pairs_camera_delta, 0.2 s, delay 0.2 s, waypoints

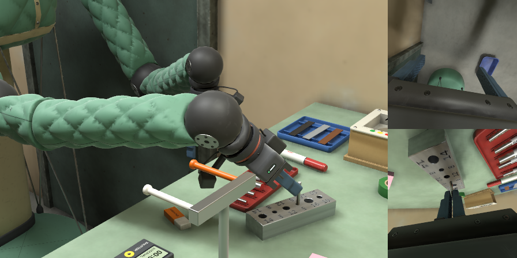R 168 98 950, 66 54 52, -38 -36 85, 5. L 28 39 1396, 1 92 40, -57 33 -75, 110. Camera 1355, -1 -92 -39

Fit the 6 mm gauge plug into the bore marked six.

R: position x=-1 y=+3 z=+1 rotation rx=+0.1 ry=+0.2 rz=-0.5 grip=-4 | L: position x=+0 y=+1 z=+0 rotation rx=-0.1 ry=+0.0 rz=+0.0
